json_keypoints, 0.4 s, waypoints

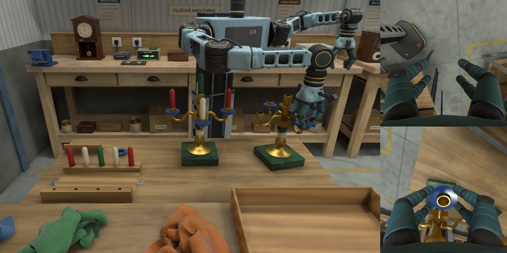R 522 -26 212, -3 0 -100, 0 -100 0, 34, tips 18 -25 131, 19 25 130, -19 28 131, -19 -28 131. L 262 472 311, 0 0 -100, 57 82 0, 52, tips 19 34 131, 19 -34 131, -19 -34 131, -19 34 131. Base. Camera 1092 -750 574, -81 41 -42, 45 89 1
{"right": {"points": [525.6, -25.4, 331.9, 522.5, 1.3, 211.9, 522.3, -52.5, 212.0], "thumb": [18.2, -25.3, 130.7], "index": [18.6, 24.7, 130.4], "middle": [-18.6, 27.7, 130.7], "ring": [-18.6, -27.6, 130.6]}, "left": {"points": [261.9, 471.9, 431.3, 282.3, 501.5, 311.2, 240.9, 442.2, 311.4], "thumb": [18.8, 34.0, 130.7], "index": [18.6, -34.5, 130.7], "middle": [-18.6, -33.7, 130.7], "ring": [-18.6, 34.0, 130.8]}, "base": [0.0, 0.0, 0.000]}

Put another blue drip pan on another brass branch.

{"right": {"points": [525.4, -24.9, 326.3, 522.3, -5.6, 206.3, 522.1, -44.4, 206.4], "thumb": [18.2, -22.7, 130.2], "index": [19.6, 20.7, 129.4], "middle": [-17.6, 23.7, 129.7], "ring": [-17.6, -23.6, 129.6]}, "left": {"points": [261.9, 471.8, 431.3, 282.2, 501.4, 311.2, 240.9, 442.2, 311.3], "thumb": [18.8, 34.2, 130.7], "index": [18.6, -34.1, 130.7], "middle": [-18.6, -34.2, 130.7], "ring": [-18.6, 34.7, 130.8]}}
